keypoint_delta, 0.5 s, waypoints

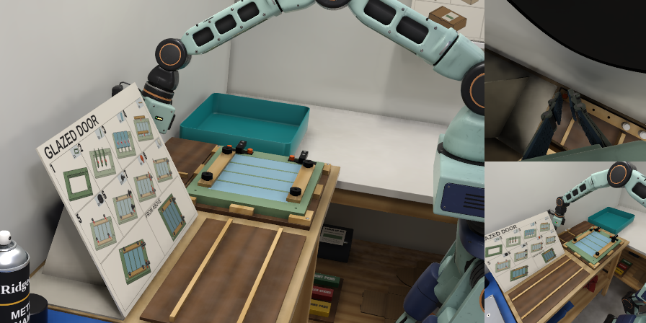R -192 649 1563, -31 94 -15, -45 0 89, 16. Base. Camera 1534, 3 35 93, 100 -9 0

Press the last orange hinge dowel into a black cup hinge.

R500504500495499509504499491 B500500500
